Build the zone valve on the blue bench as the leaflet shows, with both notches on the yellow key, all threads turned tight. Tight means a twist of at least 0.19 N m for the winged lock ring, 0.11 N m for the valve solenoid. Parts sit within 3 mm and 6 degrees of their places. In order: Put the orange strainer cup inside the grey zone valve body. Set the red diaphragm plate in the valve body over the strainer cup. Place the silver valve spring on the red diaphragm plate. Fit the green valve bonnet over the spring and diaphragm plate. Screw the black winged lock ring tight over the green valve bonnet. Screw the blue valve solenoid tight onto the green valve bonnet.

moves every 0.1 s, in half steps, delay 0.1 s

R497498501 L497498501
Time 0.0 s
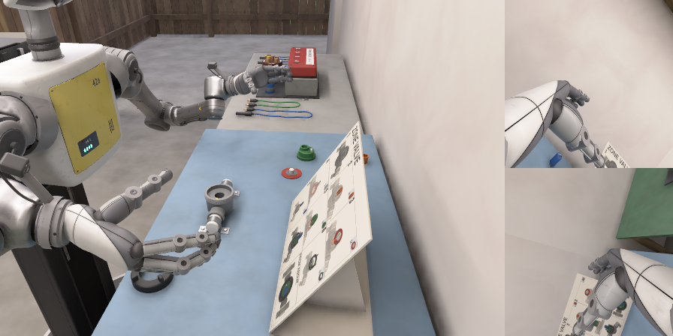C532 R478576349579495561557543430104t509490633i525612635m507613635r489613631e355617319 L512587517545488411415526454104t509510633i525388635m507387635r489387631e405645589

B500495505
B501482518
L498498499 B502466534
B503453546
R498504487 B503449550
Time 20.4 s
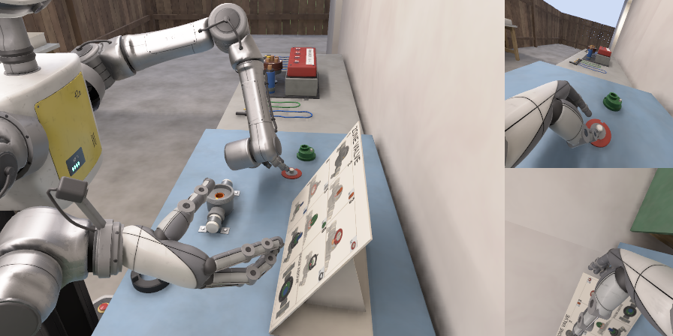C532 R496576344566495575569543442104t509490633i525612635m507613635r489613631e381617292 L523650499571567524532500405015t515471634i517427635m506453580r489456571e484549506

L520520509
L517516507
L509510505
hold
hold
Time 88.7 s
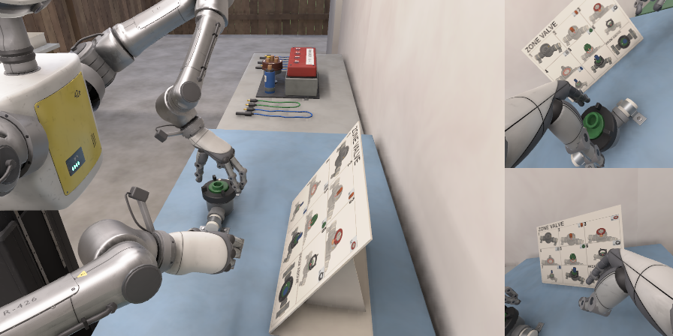C532 R485622381514564575598500482016t515528634i517574635m507547580r489544571e394586284 L476636453500600502403499523103t509508633i525390636m507389635r489457571e473525518

L502500501500382500500
L501500503503382499500
L500500504503380499500e521540441
L500500504502380501500
L500500504500380500500
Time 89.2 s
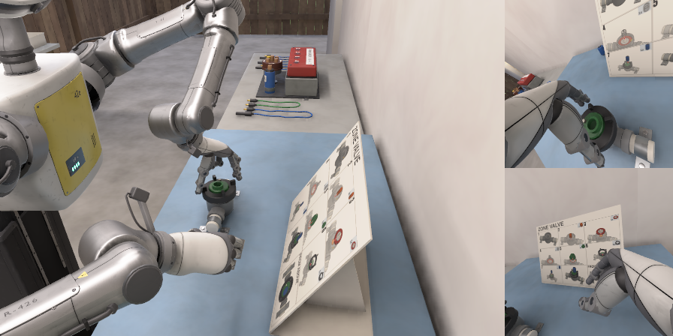C532 R485622381514564575598500482016t515528634i517574635m507547580r489544571e394586284 L477635453498600501431500428103t509508633i525390636m507389635r489457571e480533499

L500502504500380500500
L499502506500380500500e514542512
L499500506499382502500
L499498506499382502500
L496500507499382502500
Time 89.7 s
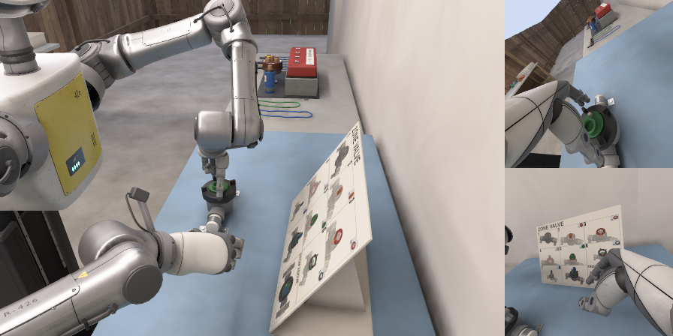C532 R485622381514564575598500482016t515528634i517574635m507547580r489544571e394586284 L477635454498600499530499405103t509508633i525390636m507389635r489457571e483543500

L497500505500380500500e501530566
L495500504498380499500
L495500504498382499500
L494500506497382501500
L495500504497380501500e471506600
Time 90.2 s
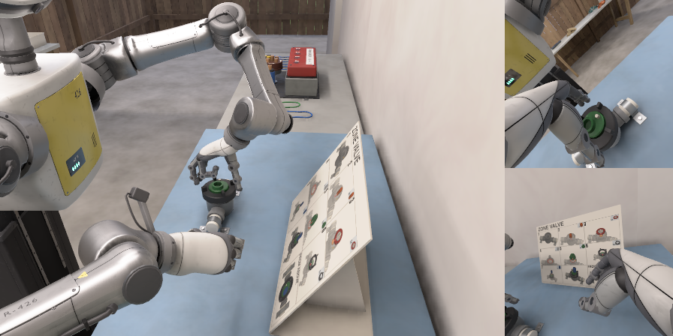C532 R485622381514564575598500482016t515528634i517574635m507547580r489544571e394586284 L476635454501600498598499479103t509508633i525390636m507389635r489457571e483550518

L496500503497380501500
L495500502498380499500
L495500502498382499500
L496504500496392498500
L497512501496408498500t500497500m500502500
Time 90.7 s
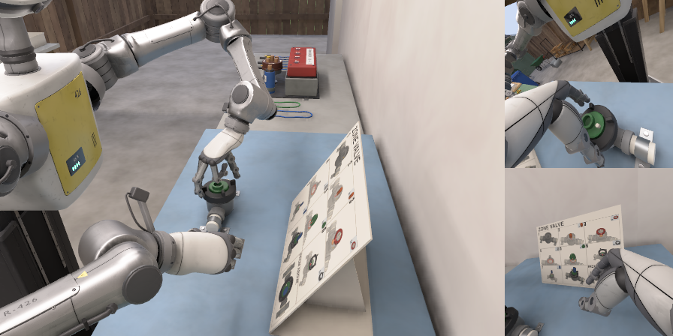C532 R485622381514564575598500482016t515528634i517574635m507547580r489544571e394586284 L476636454502600500567498574103t509508633i525390636m507389635r489457571e473549542

L497520501496440500500t501494500i500504500m500505500
L497522501496468498500i500507500m500505500
L496518503498488499500t501495500i500503499m500505500
Lt500499500i500503499m500505500
Lt500496501i501500500m500501500
